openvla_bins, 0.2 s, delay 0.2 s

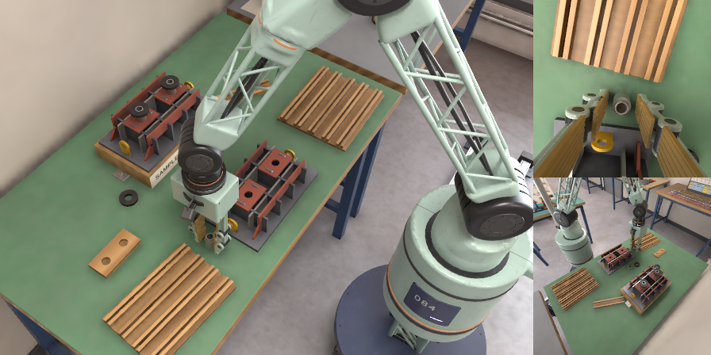R -134 143 1324, -3 60 80, -84 -45 30, 45. Base. Camera 2001, 3 -60 -80

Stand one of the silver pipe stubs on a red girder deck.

128 128 128 128 128 128 7 128 128 128
